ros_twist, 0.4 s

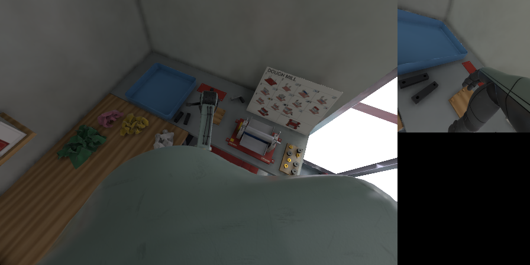R 595 -234 914, -8 6 -99, 91 -40 -10, 101, tips 19 -4 148, 31 116 150, 8 116 150, -13 48 80. Base. Camera 89 -21 1699, 43 -16 -89, -34 -94 0

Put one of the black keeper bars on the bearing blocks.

twist: {linear: {x: 0.122, y: 0.223, z: -0.082}, angular: {x: -0.13, y: -0.10, z: -0.72}}
gripper: {position: 0.101}
thumb: {thumb_x: 0.000, thumb_y: 0.000, thumb_z: 0.000}
index: {index_x: 0.000, index_y: 0.000, index_z: 0.000}
middle: {middle_x: 0.000, middle_y: 0.000, middle_z: 0.000}
ring: {ring_x: 0.000, ring_y: 0.000, ring_z: 0.000}
cmd_vel: {linear: {x: 0.000, y: 0.000}, angular: {z: 0.000}}
